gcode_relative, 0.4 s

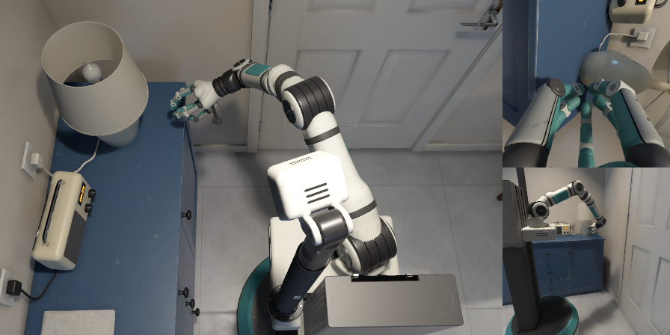R 556 488 901, -22 85 -47, 67 48 56, 20, tips 0 -18 146, 18 -6 146, 11 15 147, -10 14 147, -17 -6 146. Camera -232 305 2237, 40 -3 -91, -2 -100 3

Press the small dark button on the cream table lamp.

G91 G1 X16.1 Y56.1 Z5.2 A0.1 B-0.2 C0.0 S20.8
